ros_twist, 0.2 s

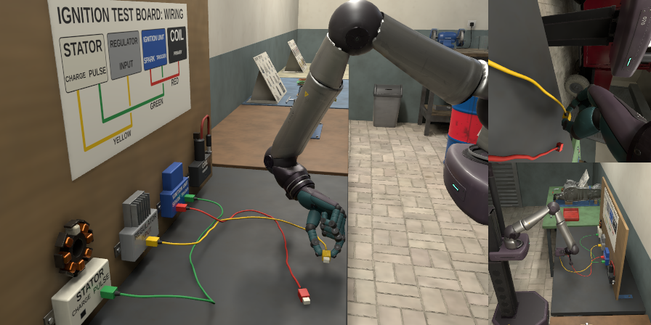R 396 113 37, -4 74 -67, -100 -5 0, 4, tips 15 34 123, 16 62 125, 7 44 64, -10 41 57, -22 41 52. Base. Camera 384 954 515, 21 -92 -32, -98 -22 0

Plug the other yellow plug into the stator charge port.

twist: {linear: {x: 0.000, y: 0.000, z: 0.000}, angular: {x: 0.00, y: 0.00, z: 0.00}}
gripper: {position: 0.000}
thumb: {thumb_x: 0.000, thumb_y: 0.000, thumb_z: 0.000}
index: {index_x: 0.000, index_y: 0.000, index_z: 0.000}
middle: {middle_x: 0.000, middle_y: 0.000, middle_z: 0.000}
ring: {ring_x: -0.005, ring_y: 0.004, ring_z: 0.000}
little: {little_x: -0.002, little_y: 0.005, little_z: -0.004}
cmd_vel: {linear: {x: 0.000, y: 0.000}, angular: {z: 0.00}}
